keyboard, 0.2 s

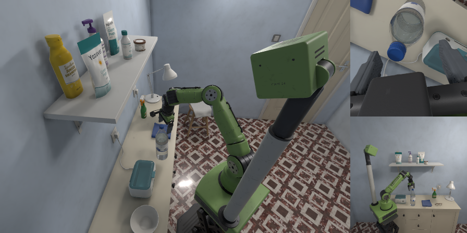R -35 746 781, -11 99 13, 53 17 -83, 91. Camera 1081, 3 65 76, 100 -4 0

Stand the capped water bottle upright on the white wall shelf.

> d6 f5 s7 i6 q15 j1
